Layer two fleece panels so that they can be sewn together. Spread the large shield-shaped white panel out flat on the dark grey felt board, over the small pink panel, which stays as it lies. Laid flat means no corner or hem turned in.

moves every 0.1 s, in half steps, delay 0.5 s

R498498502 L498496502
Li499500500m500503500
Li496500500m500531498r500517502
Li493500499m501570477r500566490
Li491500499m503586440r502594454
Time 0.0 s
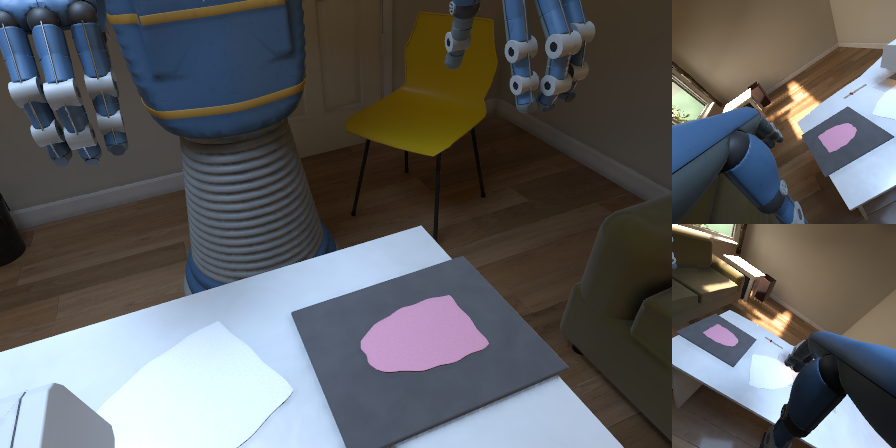C537 R424555389500600500536500407154t526483696i537667699m507668700r478668694e377412491 L553559410500600500464500593154t526517696i537333698m507332700r478331694e516425525

Lm503563432r504581417
Lm503527451r504538426
Lr502508459
Lm500502490r500500488
Lt500499500i500504501m500500493r500500497
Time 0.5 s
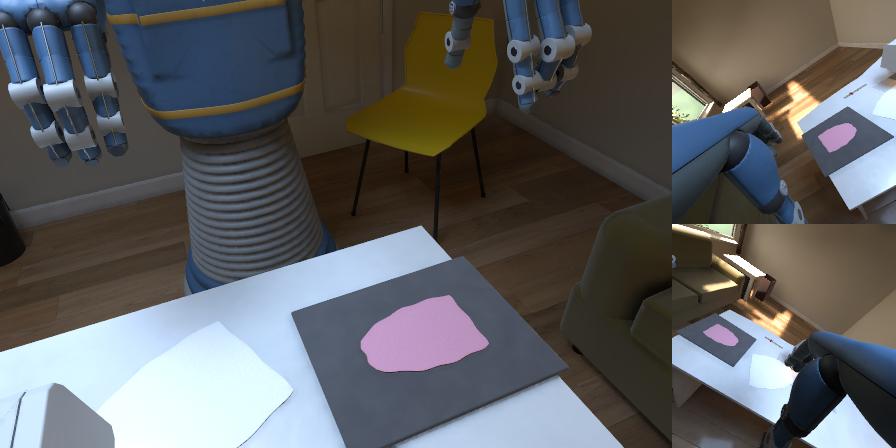C537 R424555389500600500536500407154t526483696i537667699m507668700r478668694e377412491 L553559410500600500464500593132t526517696i532334698m508385688r478377691e516425525

L484502496498506498500t500491502i500517502
L460508483497512494500t500487502i500519502
L430516467495522489500t500486502i500515501
R498496502 L405522454494530485500t500491500i499512500
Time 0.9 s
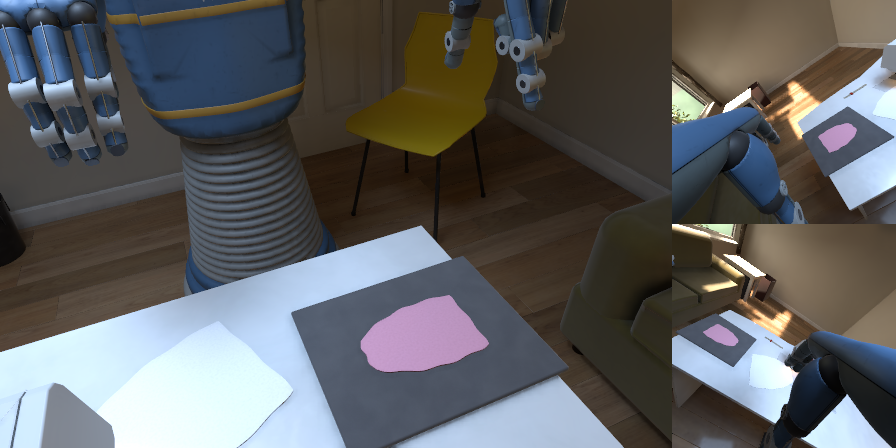C537 R424555389500600500536500407154t526483696i537667699m507668700r478668694e377412491 L553558410500600500464500593110t526518696i527333697m511430626r482436609e516425525

L394528448492536483500i499512500
L390530448490538481500i500511500
L390530448490538483500t500497498i500512500
L390532448492538483500t500490500i500512500
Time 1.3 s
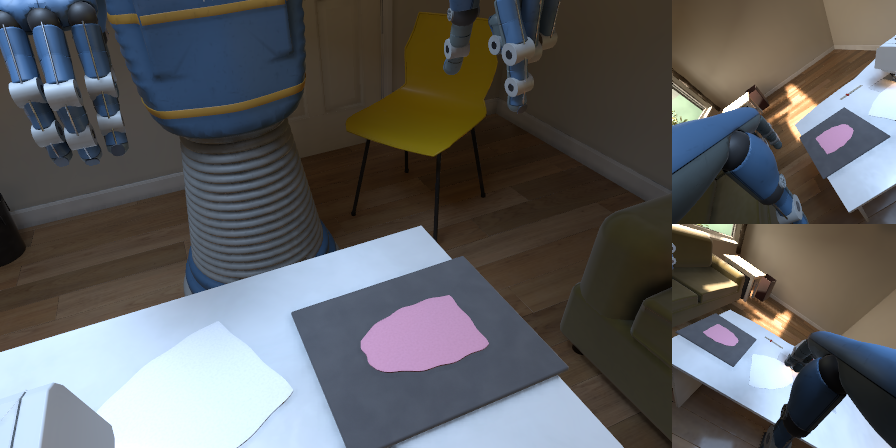C537 R424555389500600500536500407154t526483696i537667699m507668700r478668694e377412491 L549560408502600499468502595093t526509698i527351700m511430620r482436607e515425524

L392532446490538485500t500487500i500512500
L394534446490538485500t500488500i500512500
L394534446490538485500t500489500i501512500
L396536448490536485500t500489500i501511500
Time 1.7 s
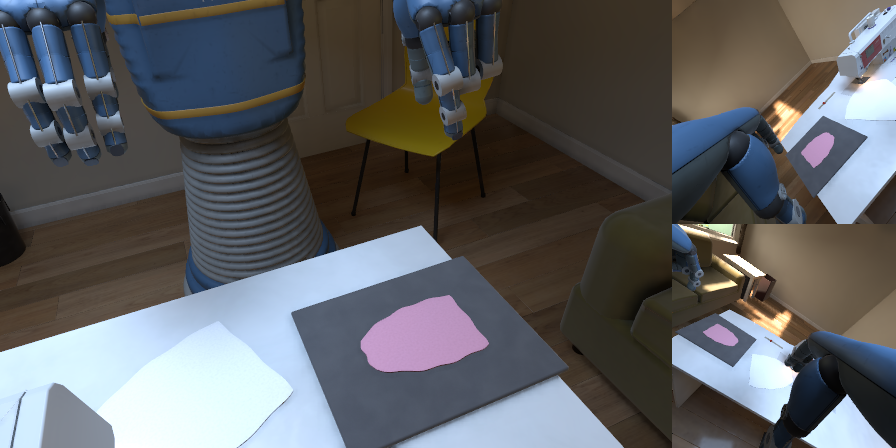C537 R424555389500600500536500407154t526483696i537667699m507668700r478668694e377412491 L531565398513599493491508599078t526501698i526365700m511430620r482436607e508428517

L396538449490536485500t500489500i500505500
L396540449490538485500t500489500i500504500
L398540449488538484500t500489500
L402542449488538484500t500488500
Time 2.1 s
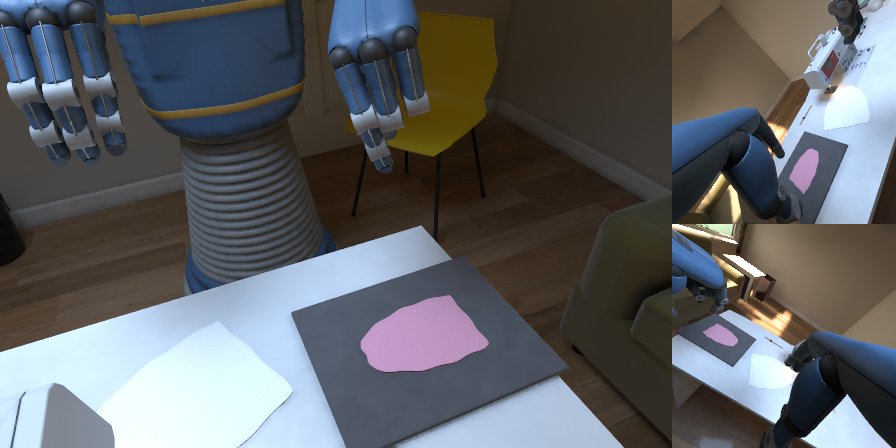C537 R424555389500600500536500407154t526483696i537667699m507668700r478668694e377412491 L511572387521596484517512598057t526487698i526380700m511430620r482436607e500434510

L400544449488538484500t500498500i500503500
L404546450490538485500t501493499i501508499m500500497r500499497
L404550450490538485500t500494500i500501500m499500500r500500499
L408552450488538484500t500493499i500504499m500500499r500500499
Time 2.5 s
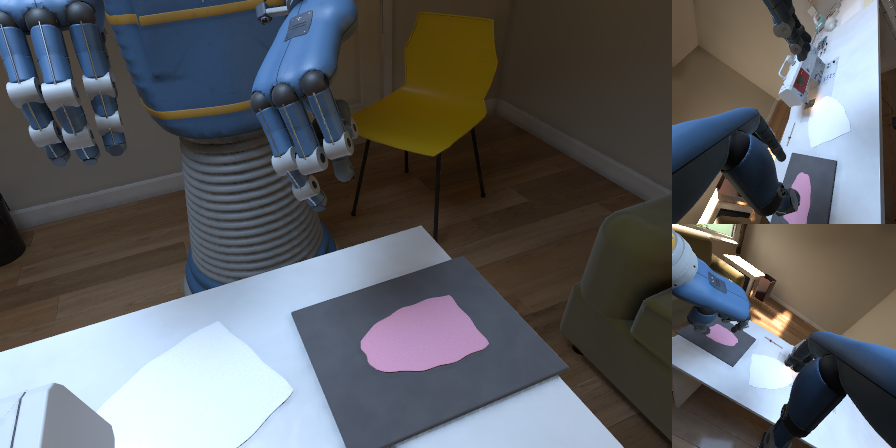C537 R424555389500600500536500407154t526483696i537667699m507668700r478668694e377412491 L492580376527593474541513590040t526474698i527387700m511430620r482436607e493443501

L410556450488538484500t500490499i500506499m500500496r500499496
L411560453488538484500t499500500i499497500m500500501r500500501
L419564455488538486500
L427568458488536486500t500504501
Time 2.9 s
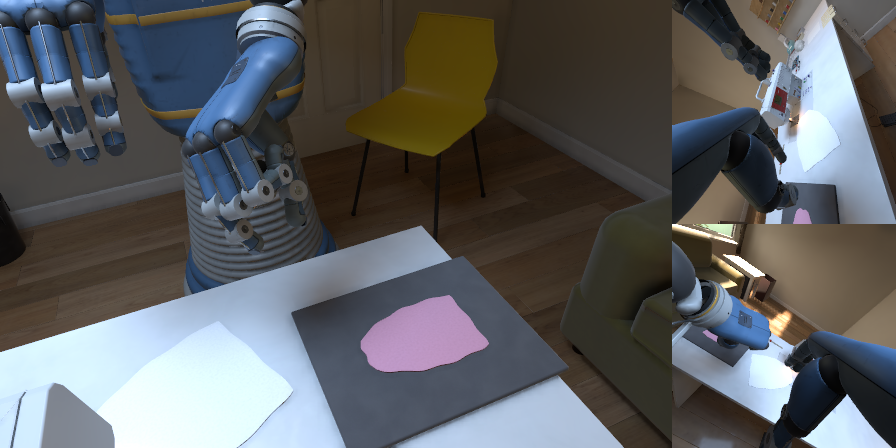C537 R424555389500600500536500407154t526483696i537667699m507668700r478668694e377412491 L473589365529588463563511577029t527466698i528393700m511430618r482435605e488455494

L440566462489534489500
L451564470491528491500
L473558476491520495500
L488546486492512499500
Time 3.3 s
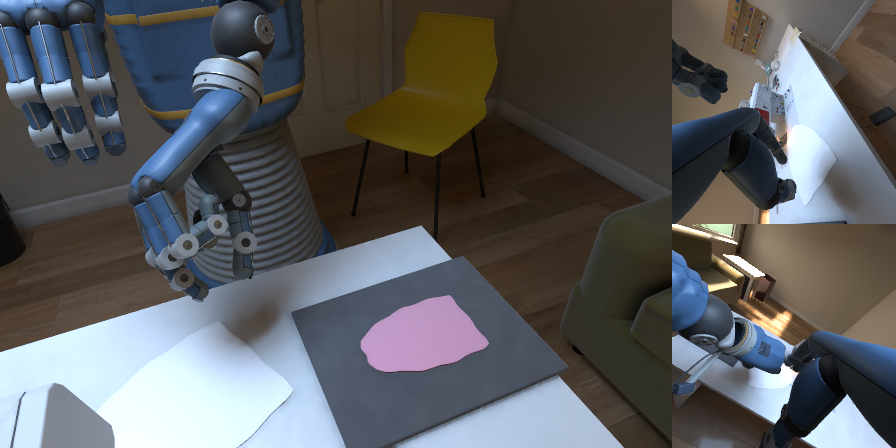C537 R424555389500600500536500407154t526483696i537667699m507668700r478668694e377412491 L456600355529583452581506559021t526458697i528393699m511430617r482435604e487472486

L497534496i501500500
hold
hold
L499494508
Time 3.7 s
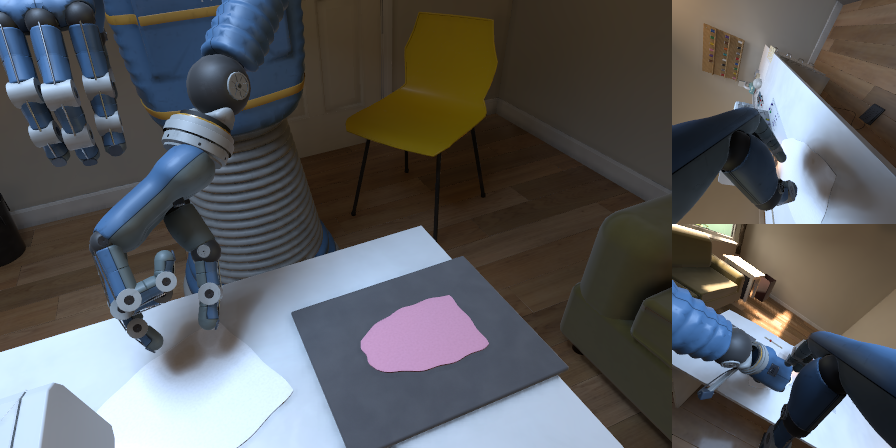C537 R424555389500600500536500407154t526483696i537667699m507668700r478668694e377412491 L443612347526578443591500542026t526461698i527390700m511430620r482436606e493496481

Li499499500
hold
L499500508
L497512512
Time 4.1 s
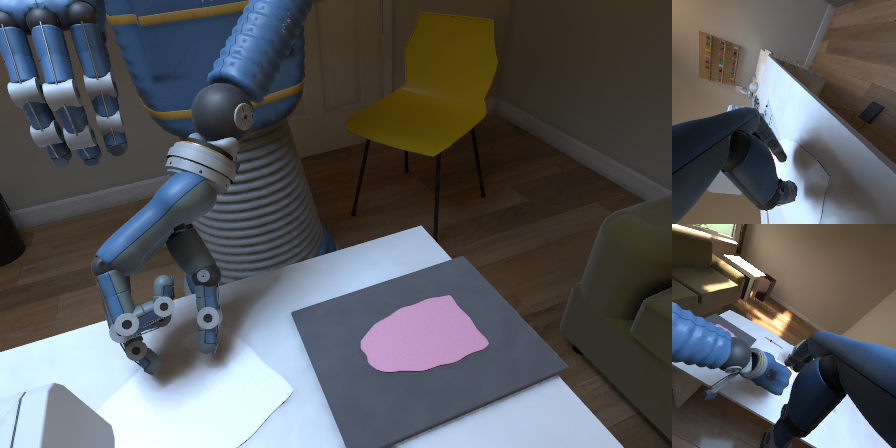C537 R424555389500600500536500407154t526483696i537667699m507668700r478668694e377412491 L442619344524577441592500538026t527461698i528390700m510430620r482436606e496511480

L496522514
L497526512
L499522508
L497516508
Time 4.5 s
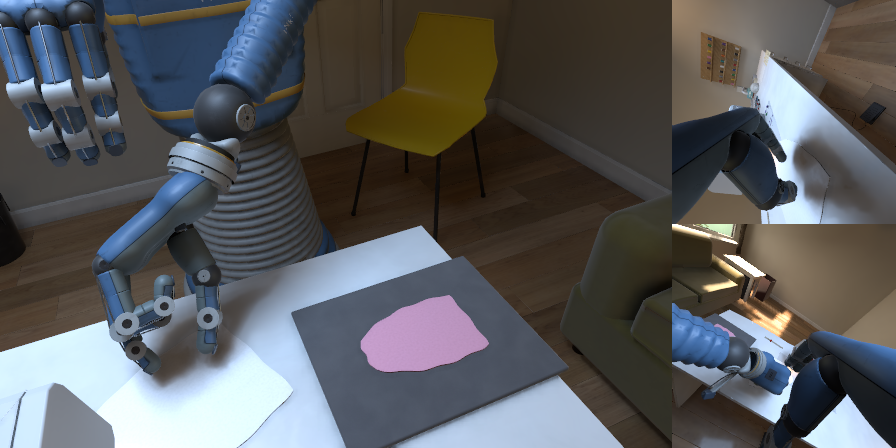C537 R424555389500600500536500407154t526483696i537667699m507668700r478668694e377412491 L442619344524577440592501538026t527461698i528389700m510430620r482436606e497511480

L494512513
L489508523
L482508534
L472508549t503500500
